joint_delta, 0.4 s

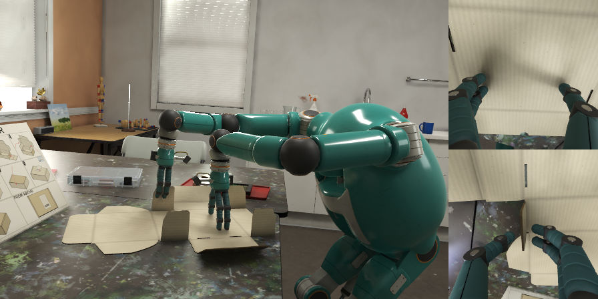R joints 110 42 -63 59 77 -93 -49, 676 -146 813, 9 -4 -100, 1 100 -4, 27, tips 0 -22 146, 12 22 147, -12 22 147. L joints 110 36 -73 87 -95 89 -16, 522 -5 768, 0 0 -100, -1 -100 0, 120, tips 0 69 146, 12 -69 146, -12 -68 147. Torso joints 341. Base. Camera 854 1056 1144, -30 -94 -15, -95 30 6

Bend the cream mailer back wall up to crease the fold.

R500497500492500502495501t500500500i500500500m500500500 L481492490489484481493499t500501500i500500500m500499500 B500500500
